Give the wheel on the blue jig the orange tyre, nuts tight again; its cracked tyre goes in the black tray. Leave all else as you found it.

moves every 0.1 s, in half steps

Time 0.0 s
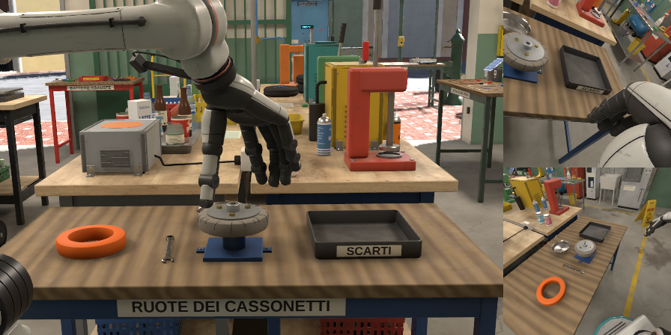C513 R493562483500600499558500581136t521485675i530648677m506649678r482650673l460647646e376511461

hold
B502496500
B508485500
B516470500
B522459500
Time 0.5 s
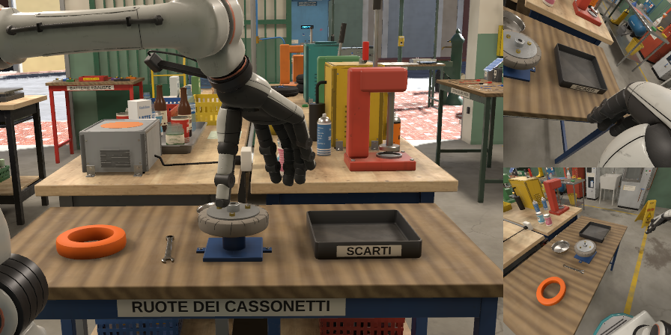C513 R503561482501600499558500581136t521484675i530648677m506649678r482650673l460647646e383511460

B524454500
B523455500
B520461499
B514473499
B507488500
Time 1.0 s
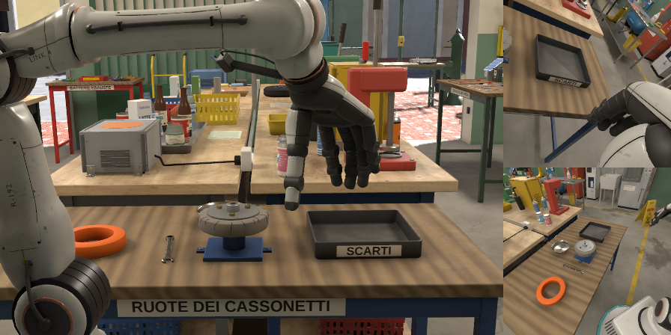C513 R526562478499600500558501581136t521484675i530648677m506649678r482650673l460647646e408511457

hold
hold
hold
hold
hold
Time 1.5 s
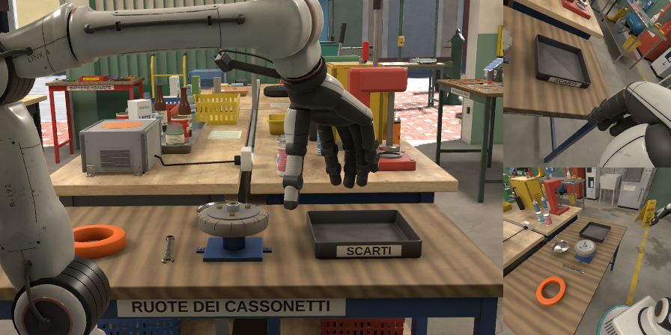C513 R525562479500600499558500581136t521484675i530648677m506649678r482650673l460647646e408511457

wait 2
Ri499500500m500495500
Ri497500500m500466495r500478502l501493503
Ri494500500m501428470r500439488l503462509
Ri493500499m502426443r503412448l509419487
Rm503452439r504433425l509417448
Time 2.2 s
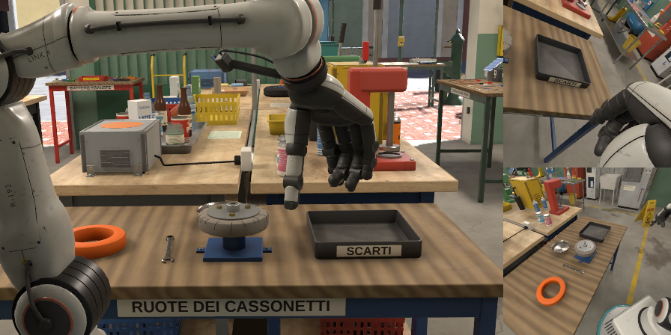C513 R525562479500600499558501581108t521484675i524647677m507580649r483586659l464605654e409511457

Rm502482462r503470441l506450435
Rm501496486l502488456
R500500500m500498492l500502482
R499500503t500501500i499500500r500501494l501502493
R491502520t500507501i500495500r500501494
